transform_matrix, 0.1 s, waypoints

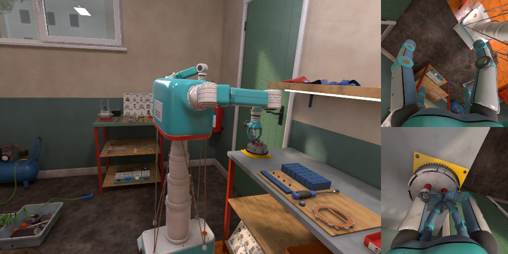R 485 -76 97, 1 0 -100, 58 81 1, 6, tips 0 -9 122, 11 0 122, 0 10 122, -11 0 122. L 299 363 330, 0 0 -100, 0 -100 0, 126, tips 0 73 123, 73 0 123, 0 -73 123, -73 0 123. Base. Camera -366 -1096 482, 36 90 -24, 93 -36 3
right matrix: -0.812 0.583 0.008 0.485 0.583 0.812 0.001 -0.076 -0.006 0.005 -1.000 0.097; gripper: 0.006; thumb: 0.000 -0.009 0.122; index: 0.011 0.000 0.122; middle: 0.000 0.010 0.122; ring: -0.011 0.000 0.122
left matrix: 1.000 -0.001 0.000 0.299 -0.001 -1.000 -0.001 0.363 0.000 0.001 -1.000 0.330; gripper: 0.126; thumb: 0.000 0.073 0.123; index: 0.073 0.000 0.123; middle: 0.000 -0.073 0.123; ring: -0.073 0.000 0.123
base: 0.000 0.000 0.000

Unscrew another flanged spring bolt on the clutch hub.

right matrix: -0.813 0.583 0.004 0.485 0.583 0.813 -0.002 -0.076 -0.004 0.001 -1.000 0.097; gripper: 0.010; thumb: 0.000 -0.014 0.123; index: 0.014 0.000 0.123; middle: 0.000 0.013 0.123; ring: -0.014 0.000 0.123
left matrix: 1.000 -0.001 -0.001 0.299 -0.001 -1.000 0.001 0.363 -0.001 -0.001 -1.000 0.330
